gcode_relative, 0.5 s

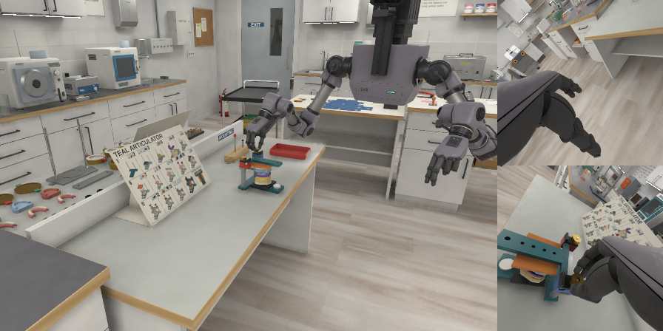R 500 -371 165, 2 0 -100, 98 -19 2, 19, tips 14 30 124, 22 63 125, 5 64 126, -12 43 56, -28 40 51. L 470 360 214, 0 0 -100, -98 17 0, 96, tips 15 10 124, 26 -103 125, 5 -104 125, -11 -40 66, -27 -37 59. Base. Camera 1635 516 650, -72 -59 -37, -64 77 0

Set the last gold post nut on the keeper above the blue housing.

T1 G91 G1 X0.5 Y-1.9 Z-0.2 A-0.1 B0.1 C-54.9 S4.2
